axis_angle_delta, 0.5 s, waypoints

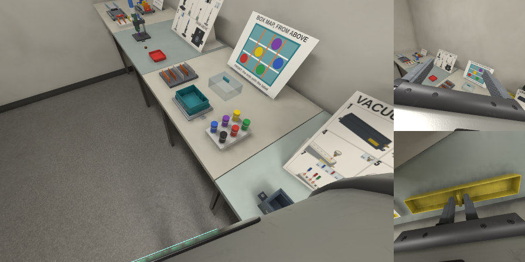R 222 -722 49, 0 0 -100, 98 20 0, 20. L 427 89 612, 75 -66 -7, -66 -74 -13, 110. Base. Head -18 54. Camera 110 -23 537, 56 -18 -81, -31 -95 0

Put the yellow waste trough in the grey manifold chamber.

right position: 0.0 0.0 -1.2; rotation: 0.26 -0.16 0.95 0.8
left position: 0.0 0.1 0.0
base: 0.0 0.0 0.0
